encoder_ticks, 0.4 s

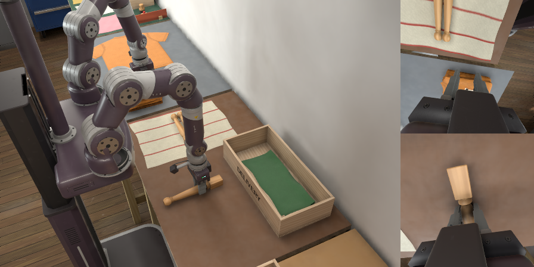R joints -5 34 57 88 3 0 -1, 346 -166 821, 0 0 -100, 5 -100 0, 29. L joints 33 19 27 119 0 15 -123, 306 350 981, 0 0 -100, -100 0 0, 35. Torso joints 799. Base. Camera 55 -1057 1923, 25 71 -66, 92 -38 -6
1996,2439,2692,3053,2081,2053,2032,29,2427,2260,2360,3401,2046,2220,645,35,799,0,0,2048

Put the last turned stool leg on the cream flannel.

1994,2399,2643,3137,2071,2059,2049,0,2428,2252,2383,3387,2046,2219,643,35,802,0,0,2048
